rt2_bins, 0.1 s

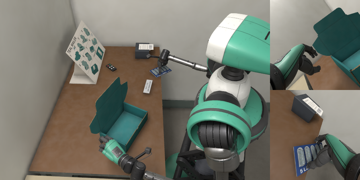R 435 -519 20, 2 0 -100, 31 -95 1, 89, tips 15 -6 124, 23 98 125, 5 97 125, -10 40 66, -21 39 60. L 450 251 138, 67 -25 -69, -66 23 -72, 39, tips 15 -20 124, 24 -74 125, 7 -74 126, -10 -40 66, -21 -39 60. Base. Camera 107 677 1028, 29 -65 -71, -92 -39 -2

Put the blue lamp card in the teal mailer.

0 127 128 128 127 127 118 27 128 128 128 128 128 128 128 128 128 128 128 128 128 128 128 128 128 128 128 128 128 152 128 128 128 128 128 128 128 128 128 128 128 128 128 128 128 128 128 128
